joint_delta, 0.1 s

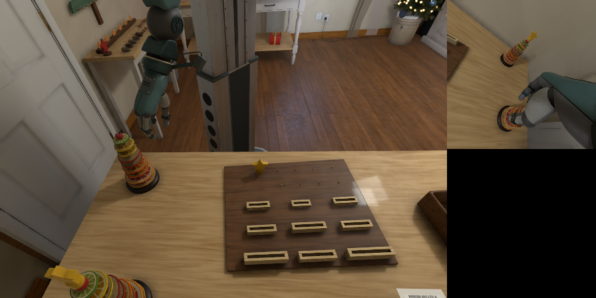R joints 80 55 119 -29 -12, 153 -469 209, -12 1 -99, 33 -94 -5, 22, tips 15 21 125, 15 72 125, 6 44 74. Torso joints 902. Base. Camera 597 -621 564, -55 43 -71, 67 74 -7

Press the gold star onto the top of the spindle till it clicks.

R472511493570692499t500500500i500500500m500500500 B500500500
